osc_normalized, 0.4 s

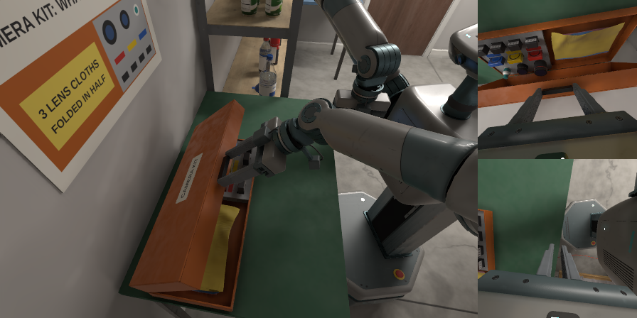R 301 -43 947, 0 0 -100, -96 26 0, 19. L 668 76 1013, 71 -19 -68, 26 96 0, 80. Base. Camera 668 466 1503, -5 -65 -76, -100 10 -2

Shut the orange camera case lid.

[0.000, 0.000, 0.000, 0.000, 0.000, 0.000, 0.71, -0.091, 0.028, -0.101, -0.010, -0.044, -0.001, -0.15, 0.000, 0.000, 0.000]
